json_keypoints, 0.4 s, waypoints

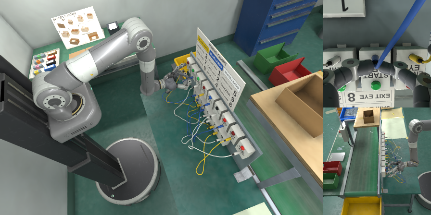R 712 43 968, 97 -14 -19, 16 99 7, 4, tips 0 -17 160, 30 95 176, 0 10 162, -30 94 176. Base. Camera 286 -576 1781, 17 53 -83, 87 -48 -13
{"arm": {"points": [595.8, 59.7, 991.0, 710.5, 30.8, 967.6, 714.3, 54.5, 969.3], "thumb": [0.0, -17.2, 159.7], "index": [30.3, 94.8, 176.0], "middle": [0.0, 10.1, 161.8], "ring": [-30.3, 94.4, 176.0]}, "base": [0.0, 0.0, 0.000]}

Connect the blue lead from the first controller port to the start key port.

{"arm": {"points": [595.8, 59.5, 1001.3, 706.1, 15.1, 968.9, 715.2, 70.4, 972.8], "thumb": [0.0, -32.4, 158.4], "index": [30.3, 123.2, 158.0], "middle": [0.0, 30.2, 159.8], "ring": [-30.3, 122.1, 159.7]}, "base": [-0.1, 0.0, 0.000]}
